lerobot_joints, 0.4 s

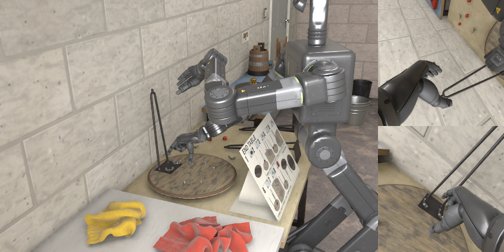R joints 30 25 -59 99 -17 -78 81, 510 -129 81, 32 -6 -95, 89 -32 32, 60, tips 16 -4 125, 15 99 126, 6 43 74, -10 40 66, -22 39 59. L joints 81 6 -75 100 40 -66 -24, 492 -156 373, 82 1 -57, 10 98 16, 81, tips 15 2 124, 21 -95 125, 4 -94 125, -12 -95 122, -28 -96 107. Torso joints 331. Base. Camera 381 1360 818, 5 -93 -37, -100 -4 -4
{"right_j1.pos": 29.9, "right_j2.pos": 24.6, "right_j3.pos": -58.6, "right_j4.pos": 98.8, "right_j5.pos": -16.7, "right_j6.pos": -78.2, "right_j7.pos": 80.8, "right_grip.pos": 63, "right_thumb_x.pos": 15.6, "right_thumb_y.pos": -4.2, "right_thumb_z.pos": 124.8, "right_index_x.pos": 15.4, "right_index_y.pos": 99.1, "right_index_z.pos": 125.6, "right_middle_x.pos": 6.2, "right_middle_y.pos": 43.4, "right_middle_z.pos": 74.0, "right_ring_x.pos": -10.3, "right_ring_y.pos": 39.9, "right_ring_z.pos": 66.3, "right_little_x.pos": -21.7, "right_little_y.pos": 38.6, "right_little_z.pos": 59.5, "left_j1.pos": 80.7, "left_j2.pos": 5.6, "left_j3.pos": -75.1, "left_j4.pos": 99.7, "left_j5.pos": 40.0, "left_j6.pos": -66.2, "left_j7.pos": -24.1, "left_grip.pos": 85, "left_thumb_x.pos": 15.2, "left_thumb_y.pos": 1.6, "left_thumb_z.pos": 124.1, "left_index_x.pos": 21.5, "left_index_y.pos": -94.9, "left_index_z.pos": 125.2, "left_middle_x.pos": 4.0, "left_middle_y.pos": -94.3, "left_middle_z.pos": 125.2, "left_ring_x.pos": -12.5, "left_ring_y.pos": -95.5, "left_ring_z.pos": 122.0, "left_little_x.pos": -27.8, "left_little_y.pos": -96.0, "left_little_z.pos": 106.5, "t1.pos": 330.7, "forward.pos": 0.0, "left.pos": 0.0, "turn_left.pos": 0.0}

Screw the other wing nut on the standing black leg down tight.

{"right_j1.pos": 34.4, "right_j2.pos": 31.1, "right_j3.pos": -65.5, "right_j4.pos": 100.6, "right_j5.pos": -13.5, "right_j6.pos": -70.0, "right_j7.pos": 66.1, "right_grip.pos": 36, "right_thumb_x.pos": 15.5, "right_thumb_y.pos": 13.7, "right_thumb_z.pos": 124.6, "right_index_x.pos": 15.4, "right_index_y.pos": 79.0, "right_index_z.pos": 125.4, "right_middle_x.pos": 6.2, "right_middle_y.pos": 43.4, "right_middle_z.pos": 73.9, "right_ring_x.pos": -9.6, "right_ring_y.pos": 39.2, "right_ring_z.pos": 67.1, "right_little_x.pos": -22.1, "right_little_y.pos": 39.2, "right_little_z.pos": 59.7, "left_j1.pos": 80.7, "left_j2.pos": 5.6, "left_j3.pos": -75.1, "left_j4.pos": 99.7, "left_j5.pos": 40.0, "left_j6.pos": -66.2, "left_j7.pos": -24.1, "left_grip.pos": 84, "left_thumb_x.pos": 15.3, "left_thumb_y.pos": 1.7, "left_thumb_z.pos": 123.9, "left_index_x.pos": 21.4, "left_index_y.pos": -95.4, "left_index_z.pos": 125.0, "left_middle_x.pos": 4.1, "left_middle_y.pos": -93.8, "left_middle_z.pos": 125.0, "left_ring_x.pos": -12.5, "left_ring_y.pos": -95.6, "left_ring_z.pos": 122.0, "left_little_x.pos": -27.8, "left_little_y.pos": -96.0, "left_little_z.pos": 106.5, "t1.pos": 330.8, "forward.pos": 0.0, "left.pos": 0.0, "turn_left.pos": 0.0}
